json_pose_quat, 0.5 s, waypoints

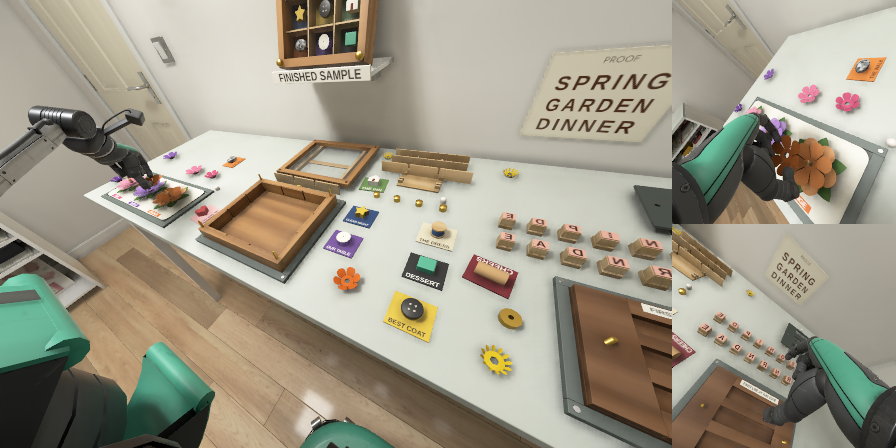R 481 -216 970, 0 0 -100, 100 -1 0, 57, tips 15 -2 124, 15 96 125, 6 43 74, -10 40 66, -22 39 59. L 378 794 891, 1 -1 -100, -48 -88 0, 26, tips 16 -18 107, 16 -75 107, 6 -44 69, -10 -41 61, -22 -40 55. Base. Head 31 30. Camera 202 47 1163, 57 45 -69, 50 -86 -15
{"right": {"position": [0.481, -0.216, 0.970], "rotation": [0.000, -0.709, -0.705, 0.001], "gripper": 0.057, "thumb": [0.015, -0.002, 0.124], "index": [0.015, 0.096, 0.125], "middle": [0.006, 0.043, 0.074], "ring": [-0.010, 0.040, 0.066], "little": [-0.022, 0.039, 0.059]}, "left": {"position": [0.378, 0.794, 0.891], "rotation": [0.003, 0.969, -0.249, 0.008], "gripper": 0.026, "thumb": [0.016, -0.018, 0.107], "index": [0.016, -0.075, 0.107], "middle": [0.006, -0.044, 0.069], "ring": [-0.010, -0.041, 0.061], "little": [-0.022, -0.040, 0.055]}, "base": [0.000, 0.000, 0.000], "head": [0.544, 0.518]}

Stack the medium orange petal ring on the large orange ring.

{"right": {"thumb": [0.015, -0.003, 0.124], "little": [-0.021, 0.039, 0.058]}, "left": {"position": [0.382, 0.781, 0.886], "gripper": 0.023, "thumb": [0.016, -0.020, 0.106], "index": [0.017, -0.071, 0.107], "middle": [0.006, -0.044, 0.068], "little": [-0.021, -0.040, 0.056]}}
